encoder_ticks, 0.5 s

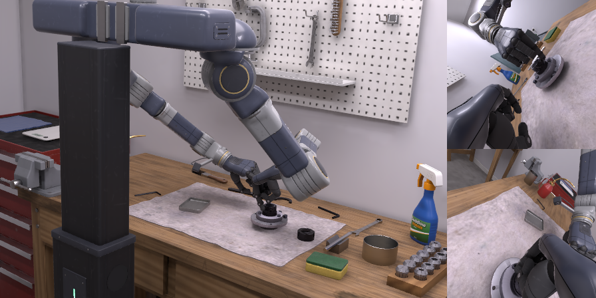R joints 39 41 -73 73 73 -76 -75, 455 -92 71, 0 -1 -100, -12 99 -1, 0, tips 21 44 80, 17 47 124, 6 43 74, -10 40 66, -22 39 60. L joints 22 63 -119 40 2 46 40, 572 19 56, 30 -41 -86, 9 91 -41, 8, tips 17 -31 106, 18 -64 107, 7 -44 74, -10 -40 66, -21 -39 59. Torso joints 788. Base. Camera -932 -956 677, 78 57 -26, 60 -80 4
2493,2511,1221,2877,2881,1179,1193,0,21,44,80,17,47,124,6,43,74,-10,40,66,-22,39,60,2294,2767,694,2509,2075,2568,2501,8,17,-31,106,18,-64,107,7,-44,74,-10,-40,66,-21,-39,59,788,0,0,2048

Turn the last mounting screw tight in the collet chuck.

2157,2718,1173,2517,3034,910,539,0,21,44,80,17,46,124,6,43,75,-10,40,66,-22,39,60,2297,2768,693,2513,2074,2565,2501,8,17,-31,106,18,-64,107,7,-44,74,-10,-40,66,-21,-39,59,788,0,0,2048
